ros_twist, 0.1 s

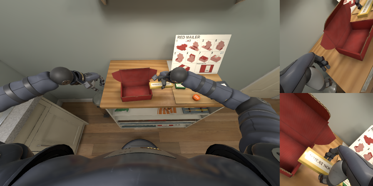R 519 -149 989, 0 1 -100, 100 9 0, 43, tips 15 17 124, 24 75 126, 6 75 125, -11 43 56, -22 42 51. L 471 255 1022, 0 0 -100, -91 42 0, 26, tips 15 -26 125, 24 -67 125, 6 -68 125, -10 -40 66, -22 -39 60. Base. Head 0 57. Camera 120 0 1495, 54 0 -84, 0 -100 0

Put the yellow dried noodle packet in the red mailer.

right_twist: {linear: {x: -0.012, y: 0.236, z: -0.008}, angular: {x: 0.00, y: 0.00, z: 0.00}}
right_gripper: {position: 0.029}
right_thumb: {thumb_x: 0.000, thumb_y: 0.000, thumb_z: 0.000}
right_index: {index_x: 0.000, index_y: 0.000, index_z: 0.000}
right_middle: {middle_x: 0.000, middle_y: 0.000, middle_z: 0.000}
right_ring: {ring_x: 0.000, ring_y: 0.000, ring_z: 0.000}
right_little: {little_x: 0.000, little_y: 0.000, little_z: 0.000}
left_twist: {linear: {x: 0.000, y: 0.000, z: 0.000}, angular: {x: 0.00, y: 0.00, z: 0.00}}
left_gripper: {position: 0.026}
left_thumb: {thumb_x: 0.000, thumb_y: 0.000, thumb_z: 0.000}
left_index: {index_x: 0.000, index_y: 0.000, index_z: 0.000}
left_middle: {middle_x: 0.000, middle_y: 0.000, middle_z: 0.000}
left_ring: {ring_x: 0.000, ring_y: 0.000, ring_z: 0.000}
left_little: {little_x: 0.000, little_y: 0.000, little_z: 0.000}
cmd_vel: {linear: {x: 0.000, y: 0.000}, angular: {z: 0.00}}
head: {pan: 0.00, tilt: 0.00}
